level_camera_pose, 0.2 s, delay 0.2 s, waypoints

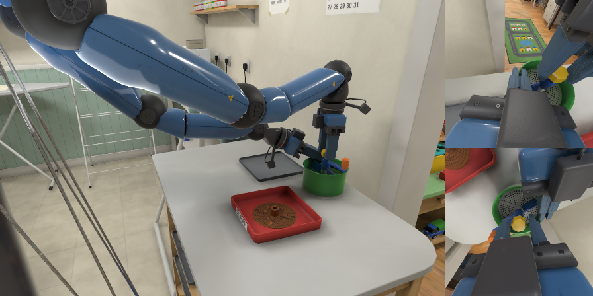R 299 356 804, 0 100 0, -5 0 100, 42. L 298 394 865, 91 42 1, 1 0 -100, 5. Base. Camera 476, -1 39 92, 100 2 0
R575589451500600500495500600042 L575598466591542501501500400005 B500500500

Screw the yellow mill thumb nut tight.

R575589451500600500501500600000 L575598466591542502502500400000
